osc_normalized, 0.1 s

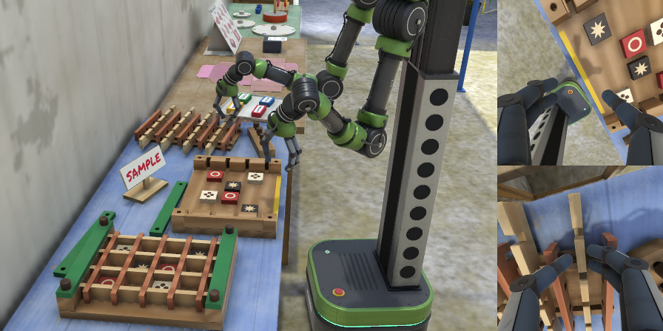R 588 -221 62, 0 0 -100, -96 28 0, 20, tips 0 -19 145, 12 18 146, -12 18 147. L 439 390 171, 3 2 -100, 76 -64 1, 59, tips 0 39 146, 12 -38 147, -12 -38 147. Base. Camera 593 1813 914, -4 -88 -47, -100 4 1

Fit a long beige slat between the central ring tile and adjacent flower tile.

[0.000, 0.000, -0.003, 0.000, 0.000, 0.000, 0.69, 0.000, 0.000, 0.000, 0.000, 0.000, 0.000, 0.000, 0.000, 0.000, 0.000, 0.000, 0.000, 0.000, 0.000, 0.000, 0.05, 0.000, 0.000, 0.000, 0.000, 0.000, 0.000, 0.000, 0.000, 0.000, 0.000, 0.000, 0.000]
